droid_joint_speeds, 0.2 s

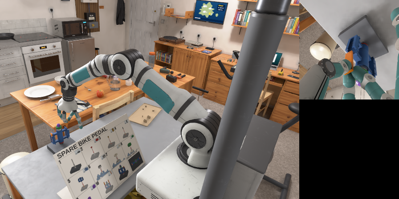R joints -5 58 64 1 45 -84, 803 69 1045, 23 4 -97, 3 100 4, 4, tips 0 -8 147, 89 -29 145, 7 9 148, -6 8 148, -89 -29 145. Torso joints 852. Base. Camera -119 563 1721, 52 -71 -47, -78 -62 7

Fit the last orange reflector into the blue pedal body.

[-0.01, 0.04, 0.01, 0.01, -0.07, 0.00, 1.00, 0.000, 0.000, 0.000, 0.000, 0.000, 0.000, 0.000, -0.004, -0.005, 0.000, 0.000, 0.000, 0.000, 0.000, 0.000, 0.000, 0.000, 0.000, 0.00]
